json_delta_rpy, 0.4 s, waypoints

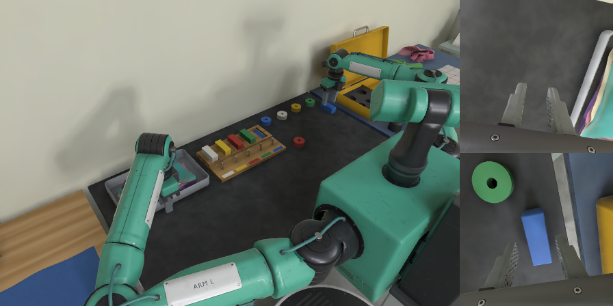R 654 -548 901, 1 0 -100, -10 -100 0, 47. L 460 399 1016, 1 0 -100, 100 0 1, 26. Base. Camera -149 629 1748, 60 -45 -65, -60 -80 0

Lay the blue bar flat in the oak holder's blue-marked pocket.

{"right": {"position": {"x": -1.5, "y": -1.4, "z": -22.0}, "rotation": {"roll": 0.1, "pitch": 0.1, "yaw": 0.7}}, "left": {"position": {"x": 0.0, "y": -0.1, "z": 0.0}}}
